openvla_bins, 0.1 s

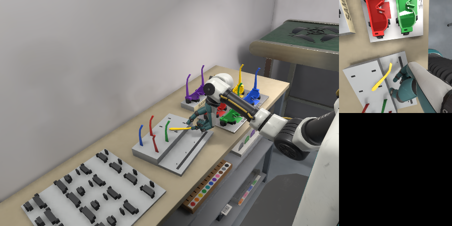R 94 50 1003, -81 50 31, 58 66 48, 9, tips 15 30 124, 15 63 125, 6 44 74, -10 40 66, -21 39 60. Base. Camera 697, -9 -82 -56

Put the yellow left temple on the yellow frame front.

128 133 130 128 128 128 24 128 128 128 128 128 128 128 128 128 128 128 128 128 128 128 128 128 128
